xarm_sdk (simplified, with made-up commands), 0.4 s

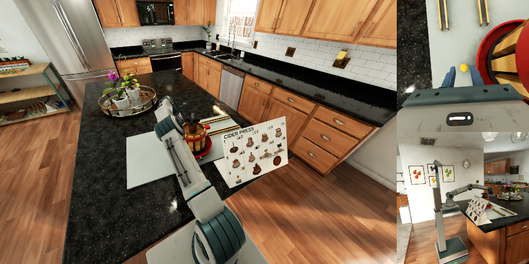R 737 -219 93, -9 -46 -89, -98 18 1, 35. Base. Head -31 41. Camera -4 107 719, 65 -39 -66, -51 -86 0
arm.set_servo_cartesian([736.9, -219.2, 93.4, 179.5, -27.7, -100.2])
arm.set_gripper_position(270)
base.move(0.0, 0.0, 0.0)
head.move(-30.9, 40.9)

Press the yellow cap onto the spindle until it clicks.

arm.set_servo_cartesian([734.7, -221.9, 66.9, 180.1, -27.9, -100.5])
base.move(0.1, 0.0, 0.0)
